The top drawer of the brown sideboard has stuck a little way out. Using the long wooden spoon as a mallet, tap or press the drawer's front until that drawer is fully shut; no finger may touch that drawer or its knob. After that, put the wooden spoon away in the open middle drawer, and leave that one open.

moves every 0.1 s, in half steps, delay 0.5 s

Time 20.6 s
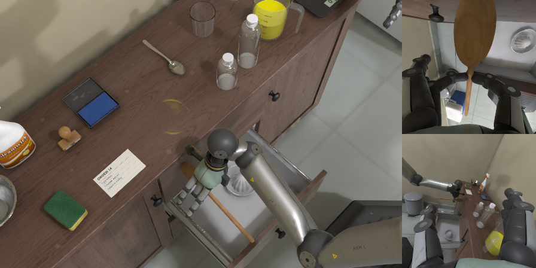C564 R601731455417507444446461575126t500425645i523574647m500574647r477574647e718760459 L496823361481596481569527567004t500513628i523423645m500492630r477412641e564784309

L487494513
L487494513
L488494514
L488492514
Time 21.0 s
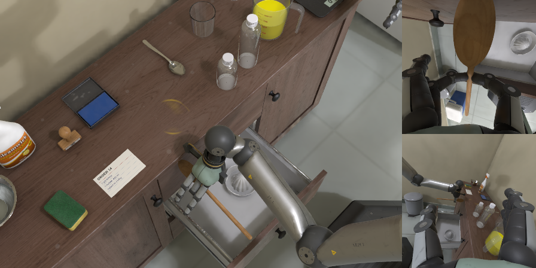C564 R601731455417507444446461575126t500425645i523574647m500574647r477574647e718760459 L495824363481596481569527567004t500513628i523423645m500492630r477412641e563783312

L487492513
L487494513
L487494513
L486492515502500501500
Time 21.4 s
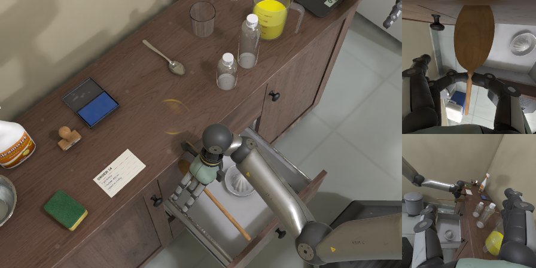C564 R601731455417507444446461575126t500425645i523574647m500574647r477574647e718760459 L493824365481596481569527567004t500513628i523423645m500492630r477412641e563782314

L501498498500500500500
hold
hold
hold
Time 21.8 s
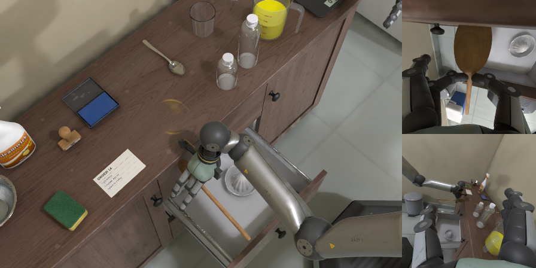C564 R601731455417507444446461575126t500425645i523574647m500574647r477574647e718760459 L492824366481596481569527567004t500513628i523423645m500492630r477412641e562782316

R502498497 L500494500
hold
L501496498
L509496489
